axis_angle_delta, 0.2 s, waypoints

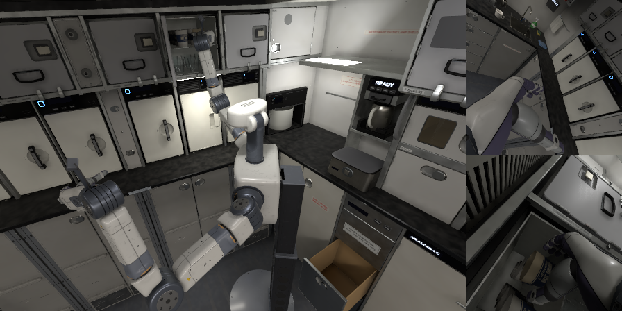R 386 -617 1905, 68 -72 11, -72 -69 0, 84, tips 15 -3 124, 21 96 125, 4 96 126, -12 97 122, -28 97 106. L 563 302 1547, 40 -89 -23, -85 -45 26, 96, tips 15 12 123, 21 -106 124, 4 -106 125, -13 -107 122, -28 -104 102. Base. Camera 20 761 1943, 13 -84 -52, -99 -13 -5

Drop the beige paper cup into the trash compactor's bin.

right position: 1.4 -2.1 0.0; rotation: -0.98 -0.15 -0.11 0.1; gripper: 8.4; thumb: 0.0 0.0 0.0; index: 0.0 0.0 0.0; middle: 0.0 0.0 0.0; ring: 0.0 0.0 0.0; little: 0.0 0.1 0.0
left position: 0.0 0.0 0.0
base: 0.0 0.0 0.0
